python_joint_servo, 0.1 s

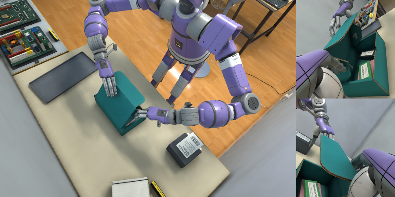R joints 80 55 -65 113 91 -30 -21, 497 -49 158, 21 42 -88, 40 79 47, 96, tips 15 -10 123, 21 105 124, 4 107 125, -13 107 121. L joints 54 62 -32 112 95 -52 -41, 478 183 124, 22 -21 -95, -37 88 -28, 96, tips 15 12 123, 21 -100 126, 4 -106 125, -13 -107 122. Torso joints 453. Base. Camera 799 361 960, -42 -27 -87, -68 73 10
right.servo_j([1.398, 0.961, -1.136, 1.968, 1.581, -0.531, -0.359])
right.gripper.move(0.096)
right.move_thumb(0.015, -0.010, 0.123)
right.move_index(0.021, 0.105, 0.124)
right.move_middle(0.004, 0.107, 0.125)
right.move_ring(-0.013, 0.107, 0.121)
left.servo_j([0.934, 1.088, -0.560, 1.953, 1.650, -0.901, -0.719])
left.gripper.move(0.096)
left.move_thumb(0.015, 0.012, 0.123)
left.move_index(0.021, -0.100, 0.126)
left.move_middle(0.004, -0.106, 0.125)
left.move_ring(-0.013, -0.107, 0.122)
torso.move(0.453)
base.move(0.000, 0.000, 0.000)

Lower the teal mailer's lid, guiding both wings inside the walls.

right.servo_j([1.342, 0.956, -1.122, 1.940, 1.704, -0.541, -0.547])
right.move_thumb(0.016, -0.008, 0.123)
right.move_index(0.021, 0.106, 0.124)
left.servo_j([0.873, 1.107, -0.557, 1.963, 1.653, -0.859, -0.757])
left.move_index(0.021, -0.107, 0.124)
left.move_ring(-0.013, -0.108, 0.122)
